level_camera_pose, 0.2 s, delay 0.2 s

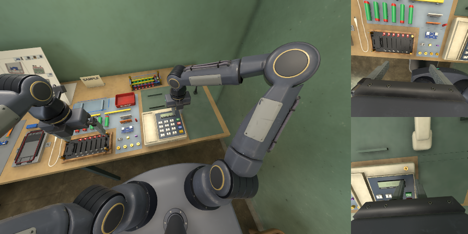R 10 550 386, 0 100 0, 98 0 21, 28. L -326 428 199, 0 100 0, 98 0 20, 110. Base. Head -12 57. Camera 606, 0 84 54, 100 0 0
R503638347500600500598500521028 L419607300500600500598500520110 B500500500 E500500

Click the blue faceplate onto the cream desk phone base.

R499635344500600500598500522028
